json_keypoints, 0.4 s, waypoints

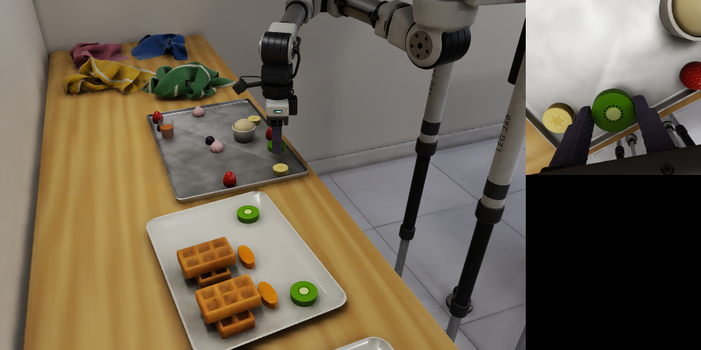R 596 -10 43, 1 0 -100, -18 -98 0, 43. Base. Camera 799 929 583, -15 -82 -55, -98 19 -2
{"arm": {"points": [595.0, -9.2, 163.2, 601.9, 21.2, 43.1, 590.3, -40.8, 43.3]}, "base": [0.0, 0.0, 0.000]}

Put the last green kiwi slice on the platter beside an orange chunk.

{"arm": {"points": [631.5, 146.1, 186.0, 637.7, 177.1, 66.0, 626.1, 115.3, 65.9]}, "base": [-0.1, 0.0, 0.000]}
